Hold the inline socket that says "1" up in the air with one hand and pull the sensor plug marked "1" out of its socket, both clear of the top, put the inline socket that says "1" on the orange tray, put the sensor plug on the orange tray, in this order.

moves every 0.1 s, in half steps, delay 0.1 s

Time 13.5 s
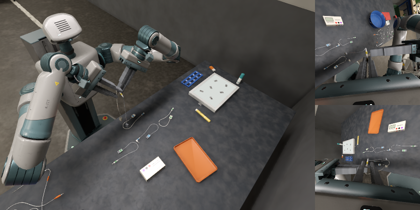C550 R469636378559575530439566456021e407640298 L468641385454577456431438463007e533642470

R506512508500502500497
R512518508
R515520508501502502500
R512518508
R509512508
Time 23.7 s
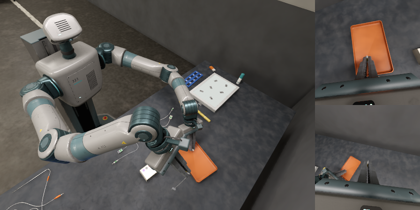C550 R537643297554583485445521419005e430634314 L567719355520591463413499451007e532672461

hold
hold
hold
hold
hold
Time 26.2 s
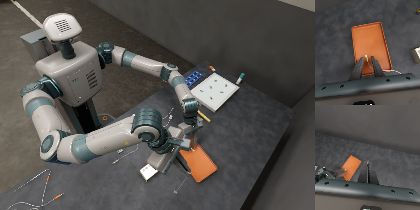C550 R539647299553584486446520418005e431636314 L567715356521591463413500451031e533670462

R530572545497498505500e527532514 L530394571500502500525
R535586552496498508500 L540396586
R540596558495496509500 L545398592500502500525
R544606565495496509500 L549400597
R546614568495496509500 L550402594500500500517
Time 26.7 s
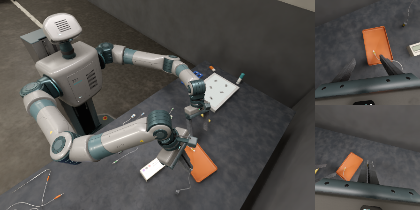C550 R546663308549586484446515417005e436643316 L573695370521590463413500451105e535660472

R548618570495496509500 L544410588
R548618570495496509500 L537422576502500499506
R546618568495496509500 L527440558
R544616565495496509500 L518460537
R541612559494496508500 L509476521
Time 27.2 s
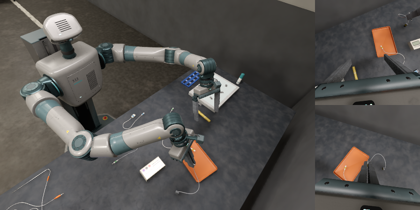C550 R556686321543588482448509415005e446654325 L582678386521590463413500452128e536652482

R536604553494496508500
R531594547495498507500
R526584541497498505500
R521572535
R517560527497498503500
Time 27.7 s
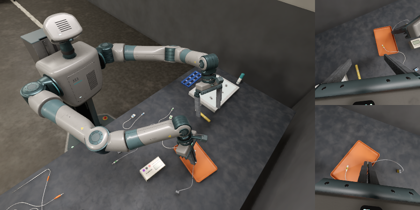C550 R564707332538590480449503414005e454663335 L584675389521591463413500451128e536650483

R511548519
R507536515
R502524509
R498516504
hold
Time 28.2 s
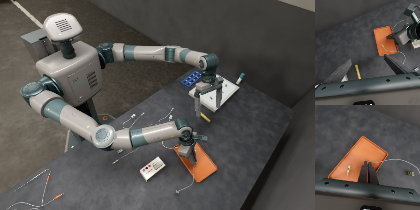C550 R567717336537590479450501413005e457667341 L584675389521591463413500451128e536650483

hold
R497498500
hold
hold
hold
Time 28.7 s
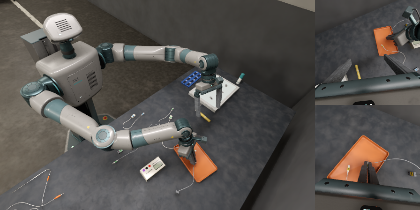C550 R567718336537590479450501413005e457668341 L584675389521591463413500451128e536650483

hold
hold
R494496499 L496496498
hold
hold
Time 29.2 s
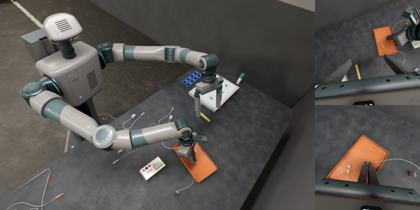C550 R567718336537590479450501413005e457668341 L584675389521591463413500451128e536650483

hold
hold
hold
hold
hold
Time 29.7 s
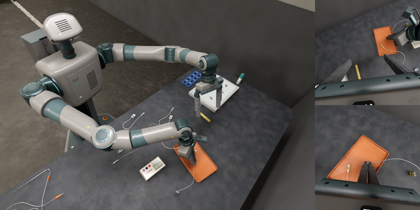C550 R567718336537590479450501413005e457668340 L584675388521591463413500451128e536650483

R496498498500500500515
hold
hold
hold
hold
R496490501
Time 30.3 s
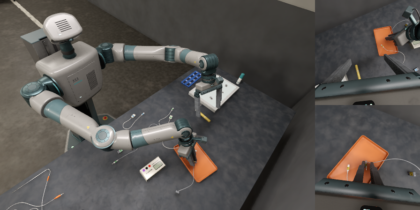C550 R567718336537591479450501413020e457668340 L584675388521591463413500451128e536650483

R494476502500500500513
R491452505e503468503
R485426507500500500539
R479404509
R473390512500500500535
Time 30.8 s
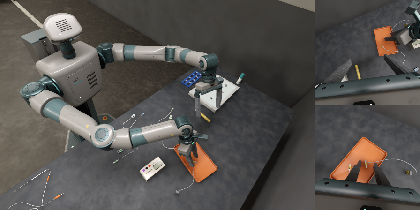C550 R566713336537591479450501413061e457664340 L584675388521591463413500451128e536650483

R470384514
R467382514500498503530
R469388516
R470400514498498501507
R476422512500498500500
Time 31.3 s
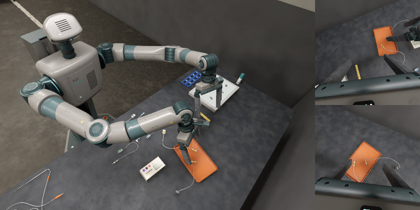C550 R561690339537591479451500413120e455652338 L584675388521591463413500451128e536650483

R481442508
R488466505
R491480502
hold
hold
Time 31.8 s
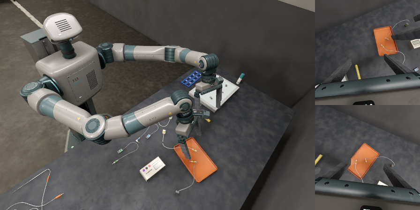C550 R558679341537591479451500413128e454646338 L584675388521591463413500451128e536650483

hold
R497498500
hold
hold
hold
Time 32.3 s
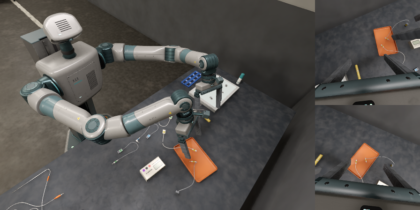C550 R558679341537591479451500413128e454646338 L584675388521591463413500451128e536650483

hold
hold
hold
hold
hold
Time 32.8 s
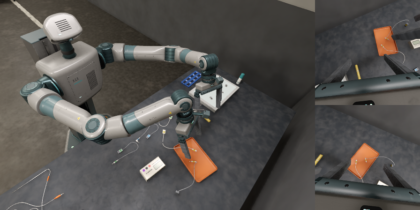C550 R558679341537591479451500413128e454646338 L584675388521591463413500451128e536650483

hold
hold
hold
hold
hold
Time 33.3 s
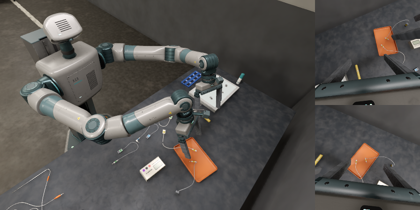C550 R558679341537591479451500413128e454646338 L584675388521591463413500451128e536650483

hold
hold
hold
hold
hold
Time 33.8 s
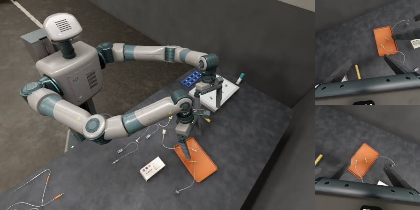C550 R558679341537591479451500413128e454646338 L584675388521591463413500451128e536650483

done
